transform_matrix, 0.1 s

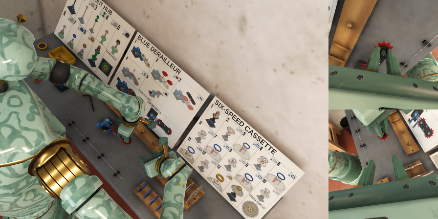R 368 -236 170, 15 69 -71, 98 -21 1, 38. L 408 -88 74, -1 1 -100, -93 -36 0, 15. Base. Camera -140 -610 1314, 49 34 -80, 71 -69 14
right matrix: 0.147 0.977 0.155 0.368 0.692 -0.213 0.690 -0.236 0.707 0.005 -0.707 0.170; gripper: 0.038
left matrix: 0.355 -0.935 -0.007 0.408 -0.935 -0.356 0.006 -0.088 -0.008 0.005 -1.000 0.074; gripper: 0.015
base: 0.000 0.000 0.000

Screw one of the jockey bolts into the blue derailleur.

right matrix: 0.147 0.977 0.155 0.367 0.692 -0.213 0.689 -0.236 0.707 0.006 -0.708 0.170
left matrix: 0.775 -0.632 -0.009 0.407 -0.632 -0.775 0.002 -0.087 -0.008 0.005 -1.000 0.073; gripper: 0.023
